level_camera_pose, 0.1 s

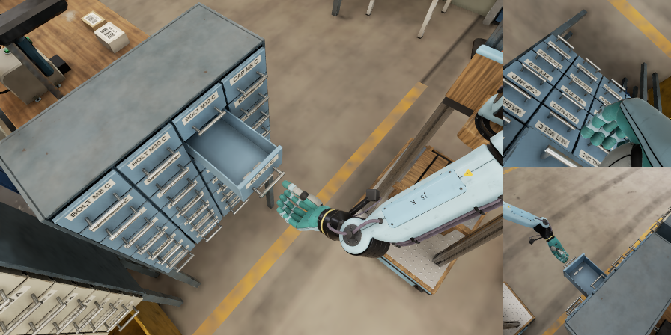R 30 709 301, -72 0 69, 0 100 0, 51, tips 15 15 125, 21 81 126, 4 81 125, -12 84 121, -27 82 109. Camera 736, -8 88 46, 100 9 0
R508677325428500569500600500051t500500500i500500500m500500500r500500500l500500500

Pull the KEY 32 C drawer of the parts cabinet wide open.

R516677318428500569500600500061t500494500i500503500m500504500r500503500l500504500
